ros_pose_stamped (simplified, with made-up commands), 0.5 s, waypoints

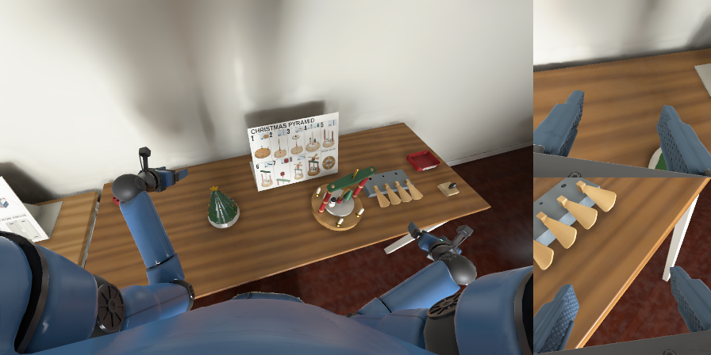R 393 -567 113, 68 -35 -64, -45 -89 0, 94. L 541 375 227, 75 -5 -66, -6 -100 0, 76. Base. Head 3 54. Camera 103 4 826, 58 3 -81, 5 -100 0
right_pose: {position: {x: 0.3930, y: -0.5665, z: 0.1127}, orientation: {x: 0.882, y: -0.211, z: 0.410, w: 0.098}}
right_gripper: {position: 0.0940}
left_pose: {position: {x: 0.5408, y: 0.3749, z: 0.2266}, orientation: {x: 0.911, y: -0.027, z: 0.412, w: 0.014}}
left_gripper: {position: 0.0756}
base: {forward: 0.0000, left: 0.0000, turn_left: 0.000}
head: {pan: 0.052, tilt: 0.949}

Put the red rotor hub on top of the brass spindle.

right_pose: {position: {x: 0.3931, y: -0.5667, z: 0.1126}, orientation: {x: 0.882, y: -0.211, z: 0.410, w: 0.098}}
left_pose: {position: {x: 0.5192, y: 0.5596, z: 0.1483}, orientation: {x: 0.898, y: 0.143, z: 0.410, w: -0.063}}
base: {forward: 0.0000, left: 0.0001, turn_left: 0.000}
